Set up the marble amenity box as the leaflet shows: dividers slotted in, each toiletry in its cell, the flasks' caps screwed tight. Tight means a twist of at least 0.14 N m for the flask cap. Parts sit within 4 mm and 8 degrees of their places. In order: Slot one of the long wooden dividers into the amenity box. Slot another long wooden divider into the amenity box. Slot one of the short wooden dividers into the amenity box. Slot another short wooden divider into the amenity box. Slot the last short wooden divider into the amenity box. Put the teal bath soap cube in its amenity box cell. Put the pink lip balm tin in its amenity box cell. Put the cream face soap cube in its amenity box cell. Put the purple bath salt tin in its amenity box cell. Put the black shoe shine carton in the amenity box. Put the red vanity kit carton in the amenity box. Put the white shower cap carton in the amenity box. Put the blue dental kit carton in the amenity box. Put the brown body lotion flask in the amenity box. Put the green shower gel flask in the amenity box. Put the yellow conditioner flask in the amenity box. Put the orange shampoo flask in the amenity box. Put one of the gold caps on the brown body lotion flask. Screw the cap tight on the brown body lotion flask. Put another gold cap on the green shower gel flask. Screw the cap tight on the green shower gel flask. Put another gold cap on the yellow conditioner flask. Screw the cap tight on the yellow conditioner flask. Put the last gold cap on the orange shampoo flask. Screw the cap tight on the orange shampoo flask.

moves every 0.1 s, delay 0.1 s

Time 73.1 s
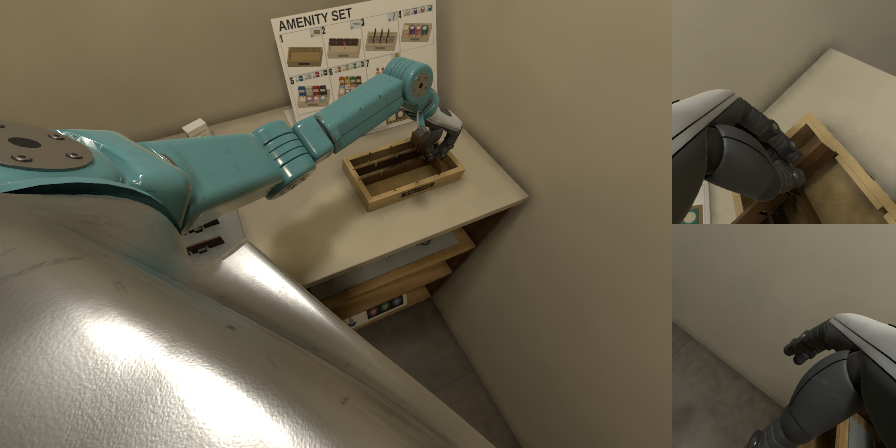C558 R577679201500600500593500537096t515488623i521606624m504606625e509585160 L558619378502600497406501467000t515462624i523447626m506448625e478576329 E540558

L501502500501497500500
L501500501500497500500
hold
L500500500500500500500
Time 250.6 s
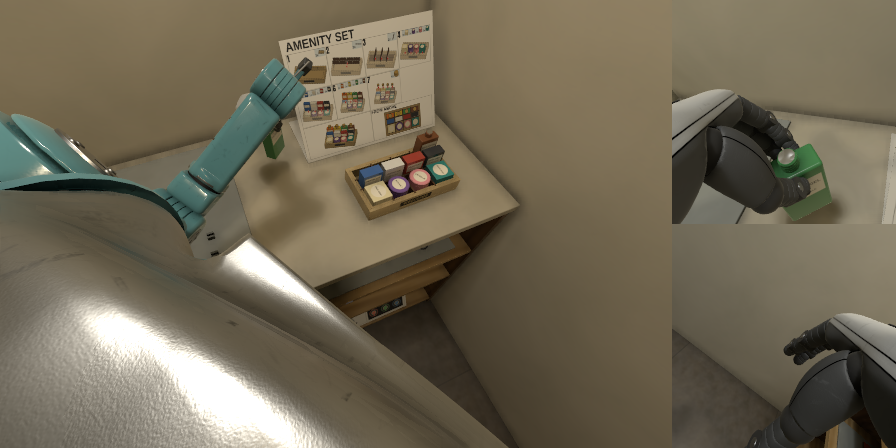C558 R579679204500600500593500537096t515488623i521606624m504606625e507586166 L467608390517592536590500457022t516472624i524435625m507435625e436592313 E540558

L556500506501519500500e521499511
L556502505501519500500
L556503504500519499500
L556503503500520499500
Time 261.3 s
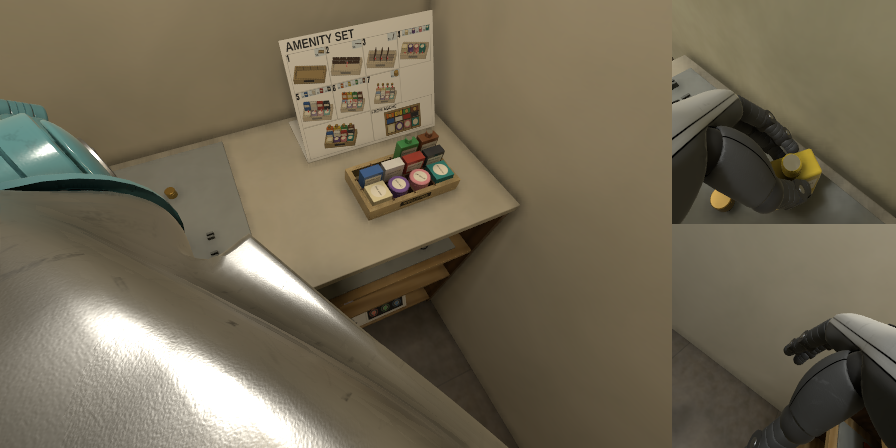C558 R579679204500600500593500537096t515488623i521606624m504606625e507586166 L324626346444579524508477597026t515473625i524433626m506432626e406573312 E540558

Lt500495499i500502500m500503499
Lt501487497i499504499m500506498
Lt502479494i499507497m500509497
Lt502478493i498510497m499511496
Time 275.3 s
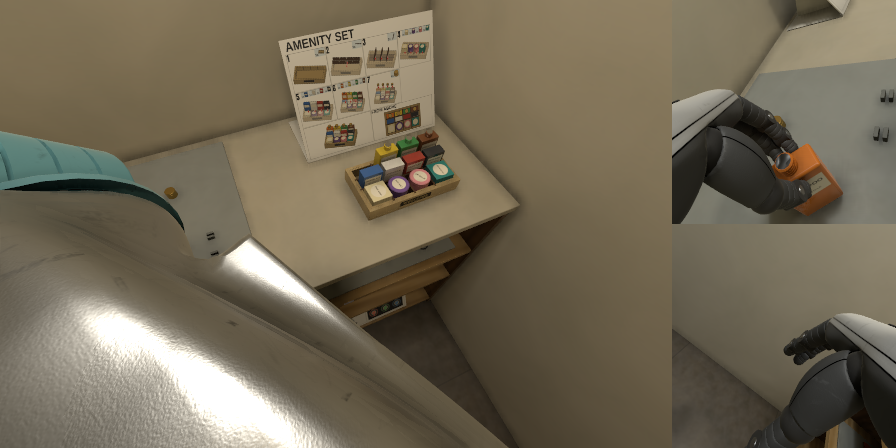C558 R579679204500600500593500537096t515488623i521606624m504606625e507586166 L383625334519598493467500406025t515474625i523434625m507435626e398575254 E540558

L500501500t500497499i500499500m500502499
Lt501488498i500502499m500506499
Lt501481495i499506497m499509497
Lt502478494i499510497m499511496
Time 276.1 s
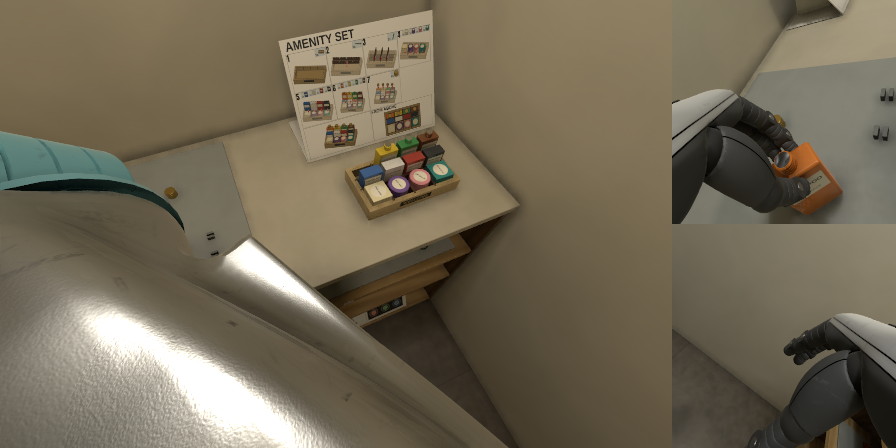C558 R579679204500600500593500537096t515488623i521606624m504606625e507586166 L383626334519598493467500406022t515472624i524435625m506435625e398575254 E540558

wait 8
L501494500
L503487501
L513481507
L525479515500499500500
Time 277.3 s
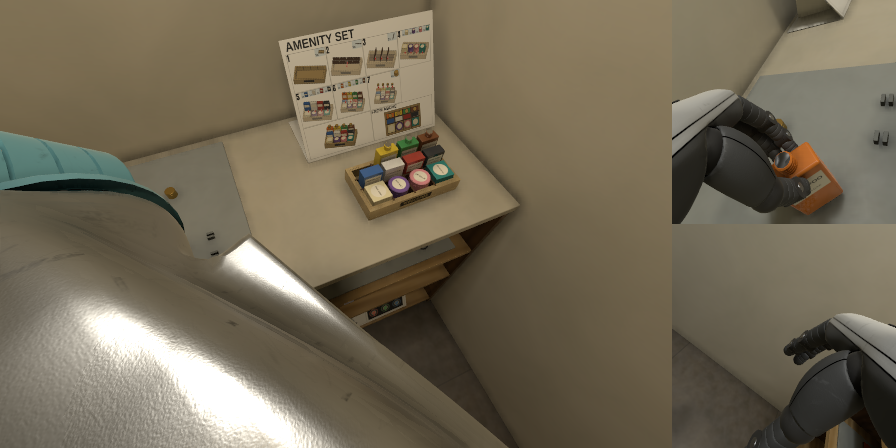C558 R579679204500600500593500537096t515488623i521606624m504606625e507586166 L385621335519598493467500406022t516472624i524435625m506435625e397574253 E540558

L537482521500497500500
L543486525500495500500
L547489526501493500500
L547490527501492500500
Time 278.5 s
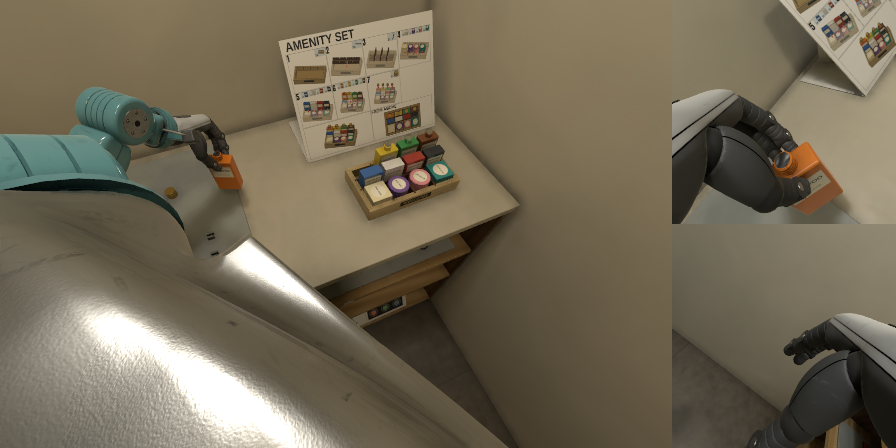C558 R579679204500600500593500537096t515488623i521606624m504606625e507586166 L442609365520598499500499400022t516472624i524435625m506435625e405586278 E540558

L552497518500490500500
L553498516501491500500
L553500515501491500500
L553501513500490499500
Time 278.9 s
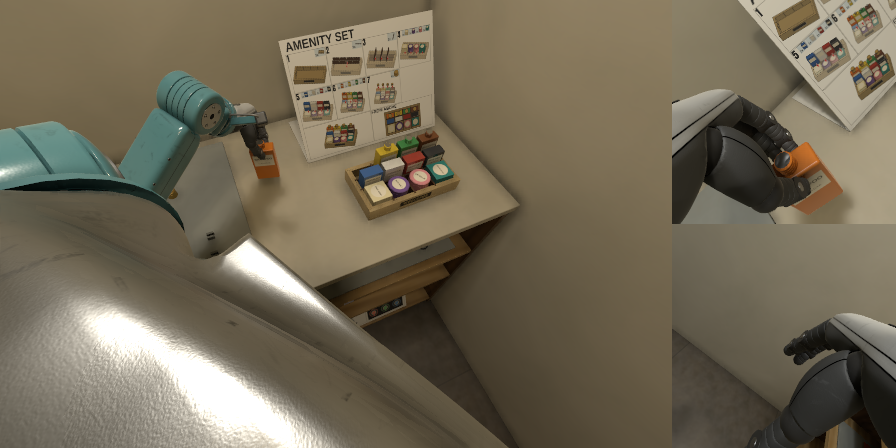C558 R579679204500600500593500537096t515488623i521606624m504606625e507586166 L464608373520598503514500401022t516472624i524435625m506435625e416592295 E540558

L553503512500490499500
L554503510500491500500
L554504509500491500500
L554504509500491499500
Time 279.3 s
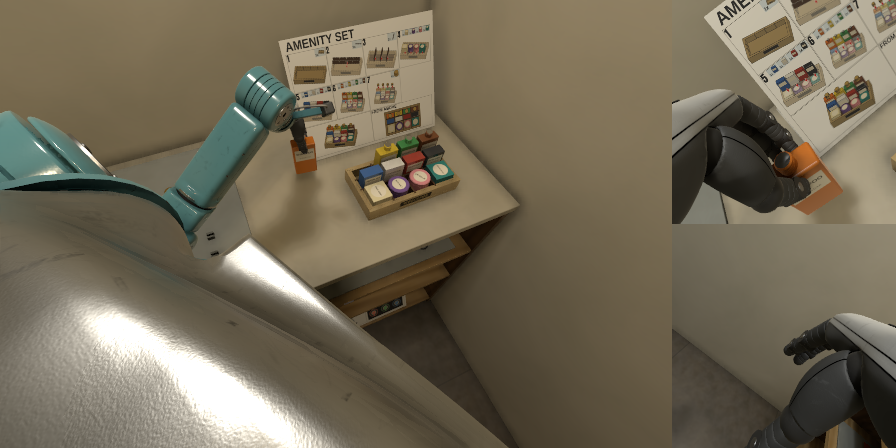C558 R579679204500600500593500537096t515488623i521606624m504606625e507586166 L486610377519598505528499404022t516472624i524435625m506435625e435595307 E540558

L554505509500492499500
L554505509500494500500
L550506508500496500500
L544507507501498500500
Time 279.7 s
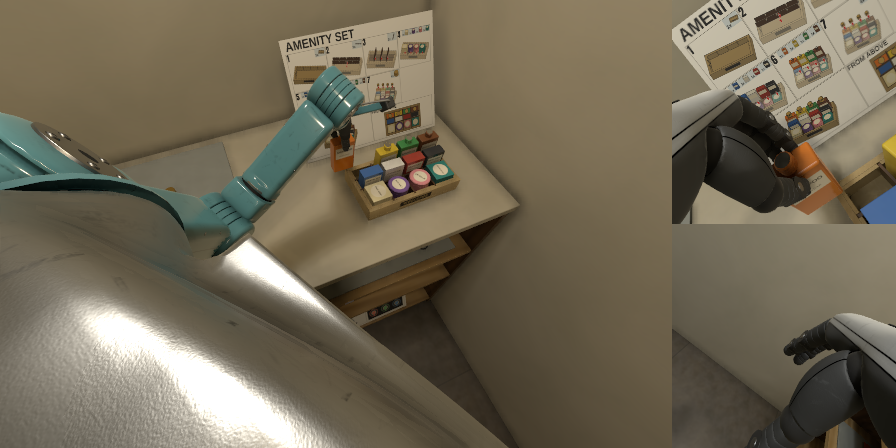C558 R579679204500600500593500537096t515488623i521606624m504606625e507586166 L508612382519598507537499407022t516472624i524435625m506435625e456595313 E540558

L529508505
L515509502
L504507500500500499500
L501503500
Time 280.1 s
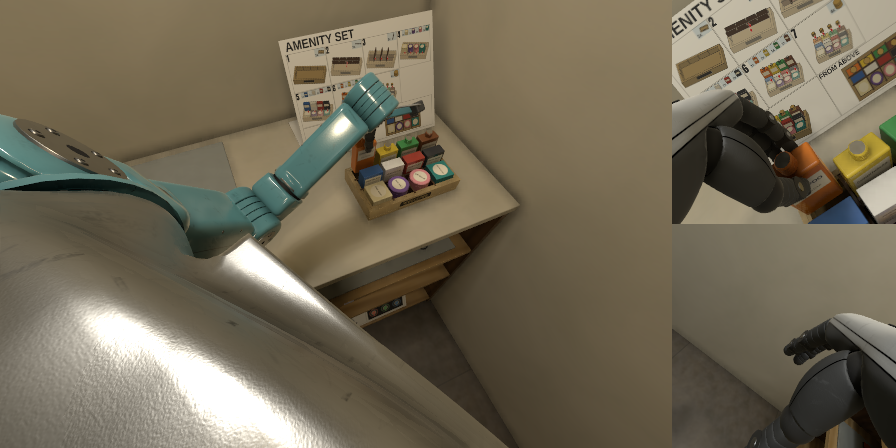C558 R579679204500600500593500537096t515488623i521606624m504606625e507586166 L517615383519598507538500407022t516472624i524435625m506435625e463594313 E540558

hold
hold
hold
L500500499
L501502498
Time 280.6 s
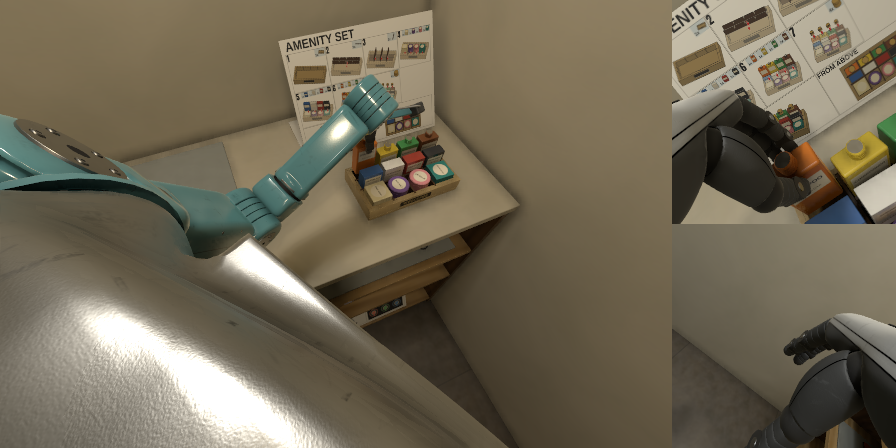C558 R579679204500600500593500537096t515488623i521606624m504606625e507586166 L517616383519598507538500407022t516472624i524435625m506435625e463594313 E540558

L502503498499500501500
L502504498
L502504499
L501506499
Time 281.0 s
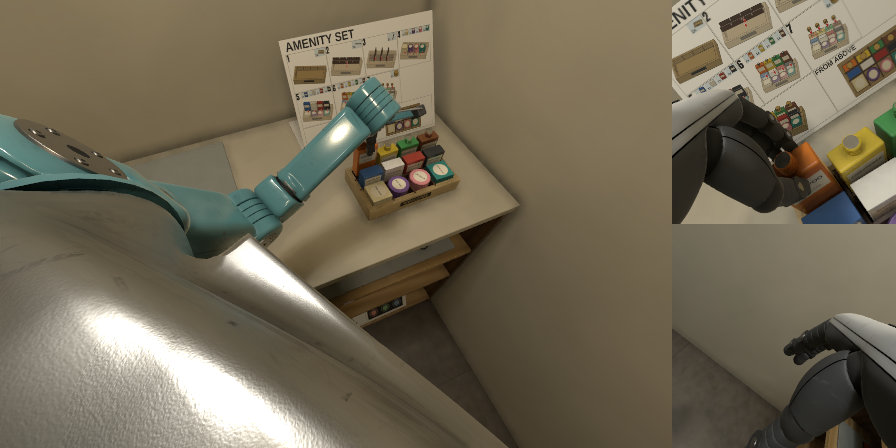C558 R579679204500600500593500537096t515488623i521606624m504606625e507586166 L517617382519598507538499407022t516472624i524435625m506435625e464595313 E540558

L500506499
L500506500
L500505500
L500505500
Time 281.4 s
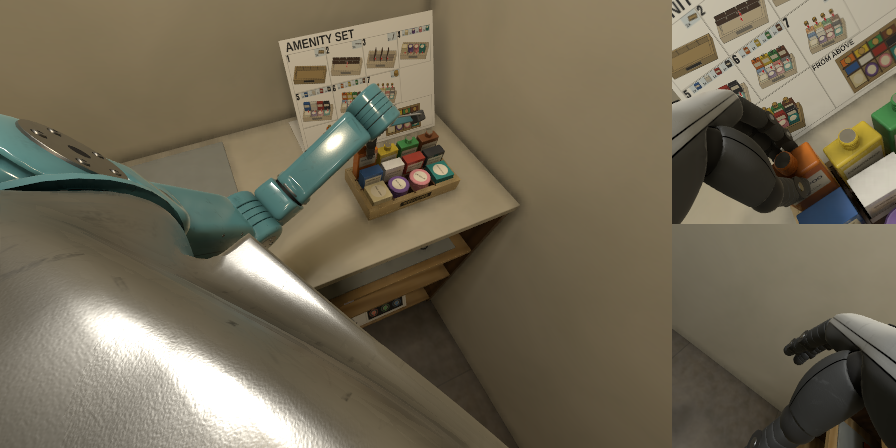C558 R579679204500600500593500537096t515488623i521606624m504606625e507586166 L517620382519598506538499407022t516472624i524435625m506435625e463595312 E540558

L500505500
L500505500
L500506500
L500506500
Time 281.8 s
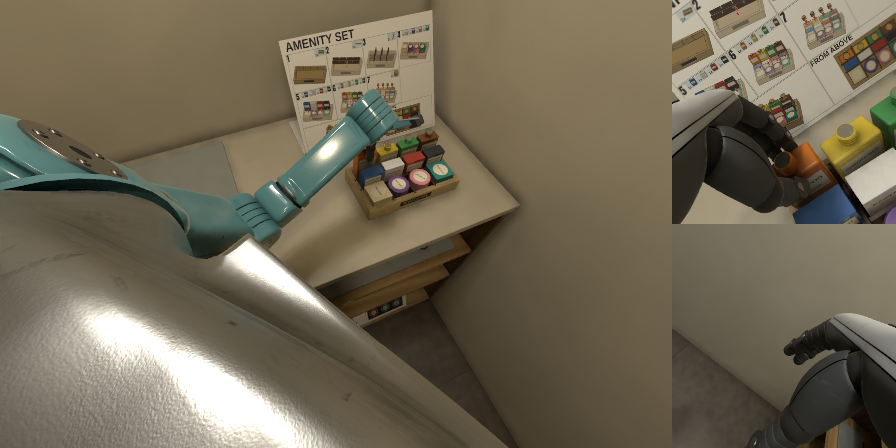C558 R579679204500600500593500537096t515488623i521606624m504606625e507586166 L517622382519598506538499407022t516472624i524435625m506435625e463596311 E540558

L500505500
L500505500
L500505500
L500505500
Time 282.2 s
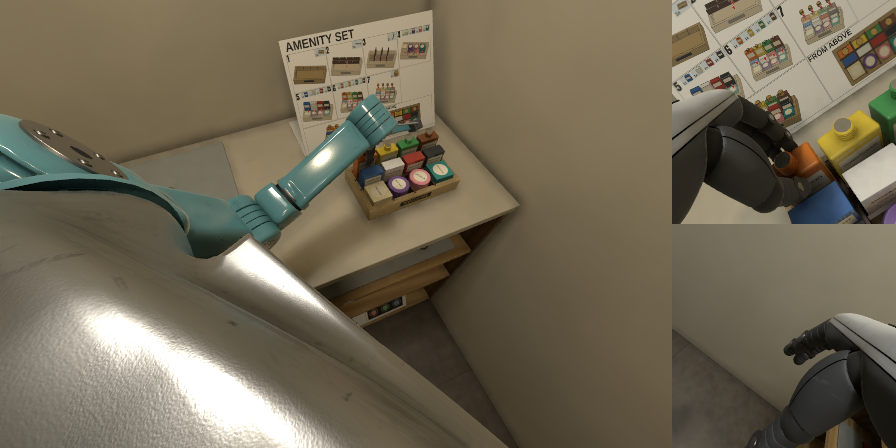C558 R579679204500600500593500537096t515488623i521606624m504606625e507586166 L517624382519598507538499407022t516472624i524435625m506435625e463596310 E540558

hold
L499501499
hold
hold
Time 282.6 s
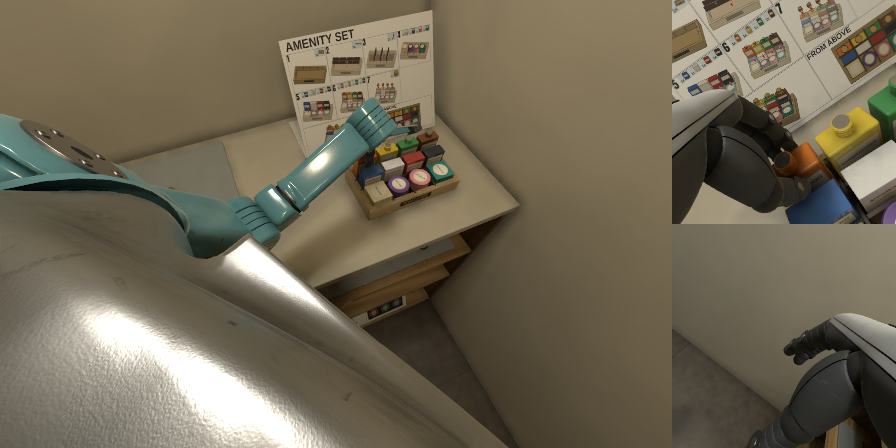C558 R579679204500600500593500537096t515488623i521606624m504606625e507586166 L517625382519598507538499407022t516472624i524435625m506435625e463596310 E540558

L500501500
Lt502485496i499507498m500508497
L500500500t501495499i500502499m500503499
Lt500501500i500499500m500499500
L500499500i500499500m500499500
L500498500t500501500i500498500m500498500
L500495500t500502500i500498500m500498500
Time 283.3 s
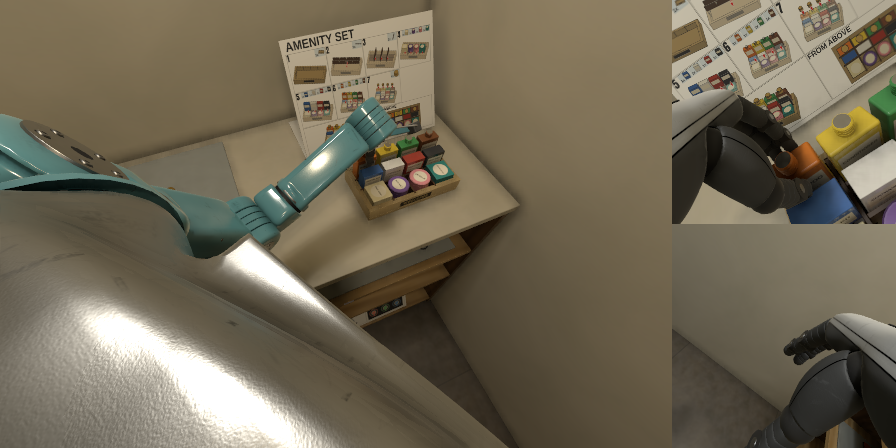C558 R579679204500600500593500537096t515488623i521606624m504606625e507586166 L517625382519598506538499407026t516474625i524433625m506433626e463596310 E540558

L500491500t500506500i500495500m500494500
L500489501t499505500
L500490501
L500494500
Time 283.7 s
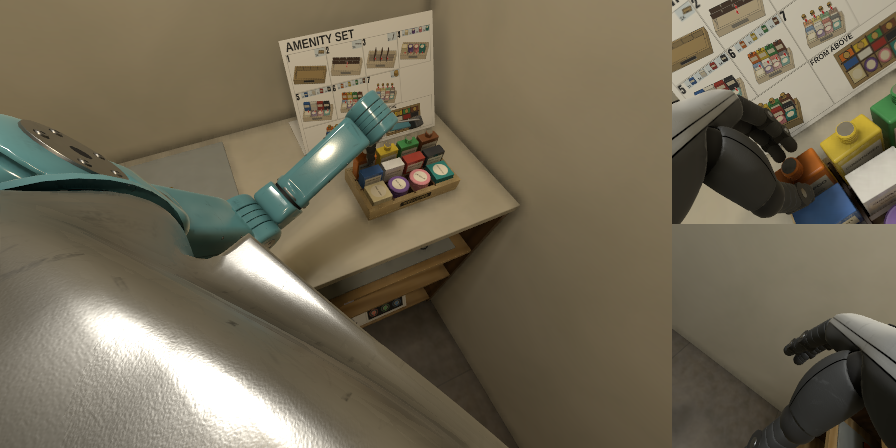C558 R579679204500600500593500537096t515488623i521606624m504606625e507586166 L517621382519598507538499407036t516479625i524428625m506428626e463596311 E540558

hold
hold
hold
L497494499
L492488497e491499503
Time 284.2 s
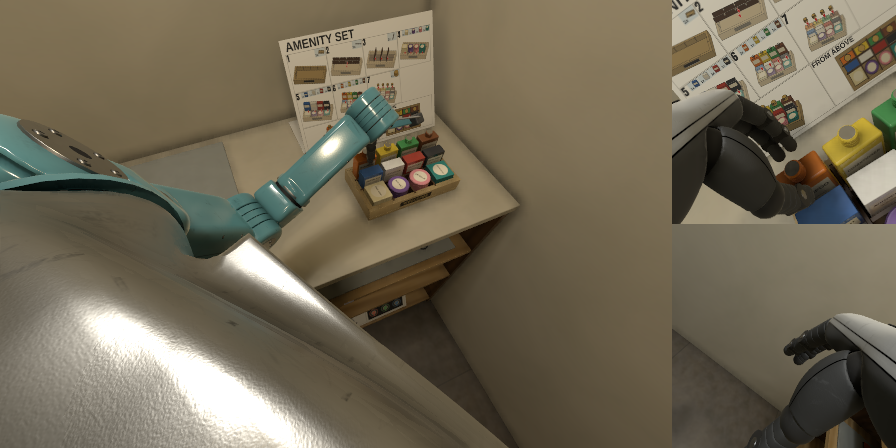C558 R579679204500600500593500537096t515488623i521606624m504606625e507586166 L517620382519598507538499407037t515479625i524428625m506427626e463595311 E540558

L477485492500502500500
L464485487499504501500
L456488484499509502500
L456491484499515503500
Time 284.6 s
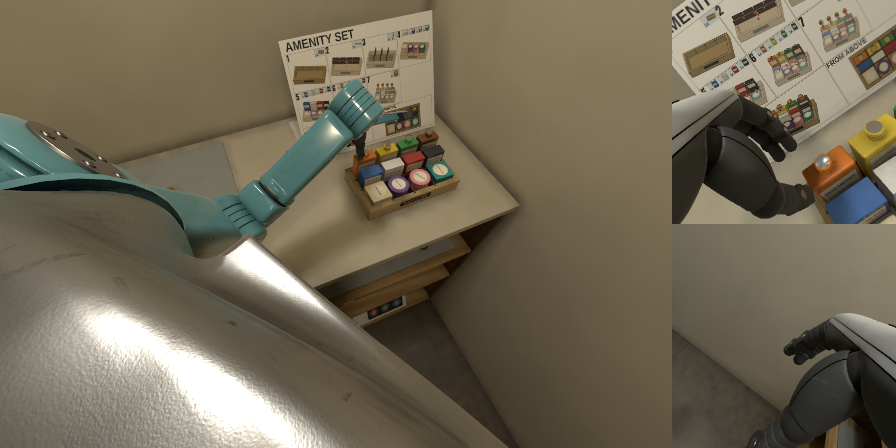C558 R579679204500600500593500537096t515488623i521606624m504606625e507586166 L507614378518598506534499406037t515479625i524428625m506427626e450597310 E540558

L457494485499518503500
L459495486499519503500
L460496486499520504500
L460496486500520504500
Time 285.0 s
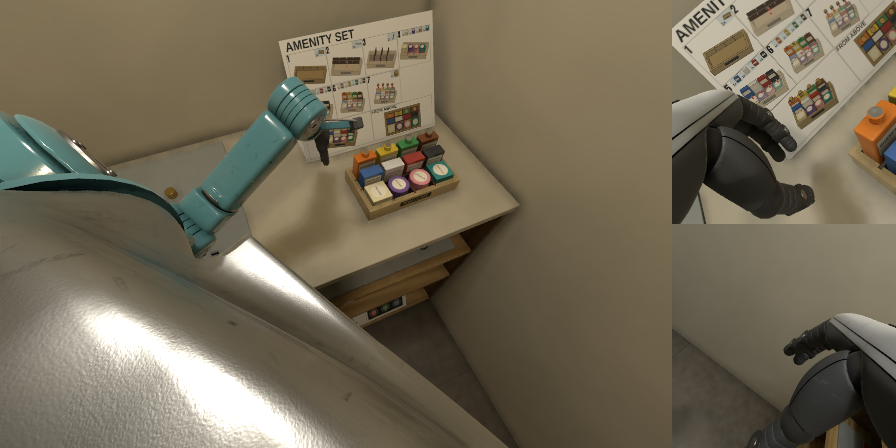C558 R579679204500600500593500537096t515488623i521606624m504606625e507586166 L489612371515599501509499400037t515479625i524428625m506427626e429594304 E540558

L460496485500519504500
L461496485500519504500
L461495486500519503500
L461495486501519503500
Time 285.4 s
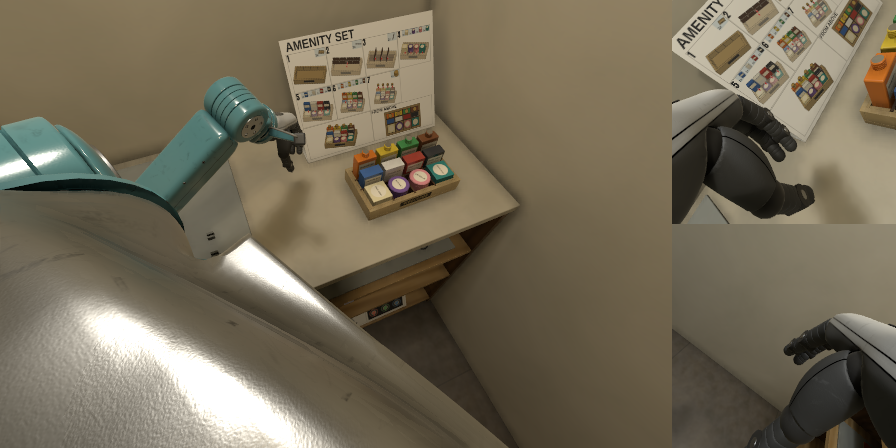C558 R579679204500600500593500537096t515488623i521606624m504606625e507586166 L472610365509600498480499402037t515479625i524428625m506427626e409587295 E540558

L461496485501519503500
L460496485501519504500
L460496485501520503500
L460496485502519503500
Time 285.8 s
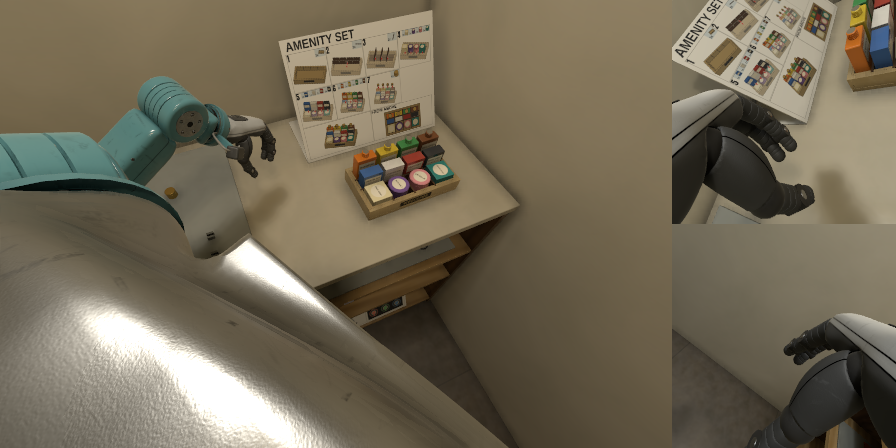C558 R579679204500600500593500537096t515488623i521606624m504606625e507586166 L455608359504600498454500411037t515479625i524428625m506427626e397577283 E540558

L458496485502516503500
L458496485501512502500
L467497488500507501500
L479499492
